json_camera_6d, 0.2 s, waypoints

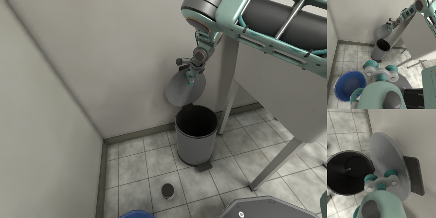R 132 -152 778, -17 43 89, -28 -88 37, 40. L -100 153 160, 30 -20 93, 94 -10 -32, 40. Camera 1008, -11 -71 -70
{"right": {"position": [0.132, -0.152, 0.778], "rotation": [-0.943, 0.186, -0.276, -0.284, -0.883, 0.374], "gripper": 0.040}, "left": {"position": [-0.100, 0.153, 0.160], "rotation": [-0.156, -0.974, -0.163, 0.941, -0.097, -0.325], "gripper": 0.040}}

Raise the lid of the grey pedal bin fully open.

{"right": {"position": [0.132, -0.153, 0.778], "rotation": [-0.942, 0.188, -0.277, -0.284, -0.886, 0.367], "gripper": 0.040}, "left": {"position": [-0.100, 0.153, 0.160], "rotation": [-0.157, -0.974, -0.163, 0.941, -0.097, -0.325], "gripper": 0.040}}
